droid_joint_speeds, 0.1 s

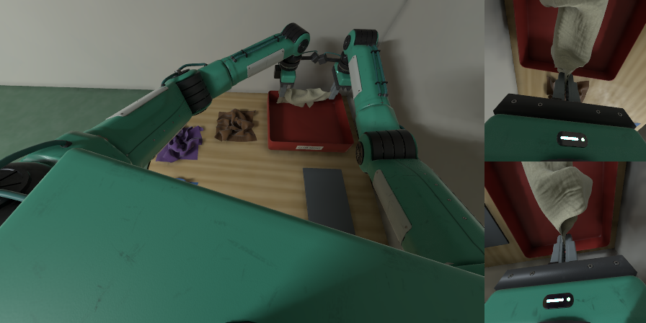R joints 62 -3 -19 38 16 -98 -91, 798 -140 173, 1 0 -100, 97 26 1, 3. L joints 67 6 -62 52 57 -94 -36, 747 55 175, 0 0 -100, -96 -26 0, 4. Torso joints 740. Base. Head 18 62. Camera 120 20 731, 44 15 -89, 31 -95 0

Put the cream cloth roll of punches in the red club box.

[0.03, 0.00, -0.01, -0.03, 0.01, 0.00, 0.00, 1.00, 0.02, -0.01, -0.01, -0.02, 0.01, 0.00, -0.01, 0.97, -0.094, 0.000, 0.000, 0.00, 0.00, 0.00]
